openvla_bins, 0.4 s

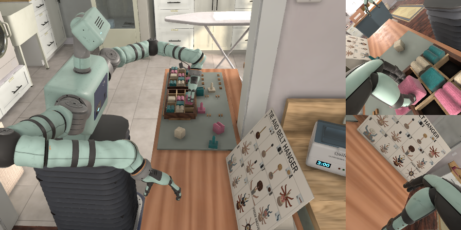R -34 246 886, 2 82 57, 100 3 -8, 81, tips 13 -10 103, 18 89 104, 3 90 105. L 87 -89 1462, -9 75 66, 5 -66 75, 27, tips 12 -20 104, 18 -58 105, 3 -60 105. Base. Camera 849, -3 -82 -57

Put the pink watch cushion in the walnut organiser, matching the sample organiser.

128 128 128 128 128 128 255 128 128 128 128 128 128 128 128 128 128 130 128 129 127 127 39 128 128 128 128 128 128 128 128 128 128 128 128
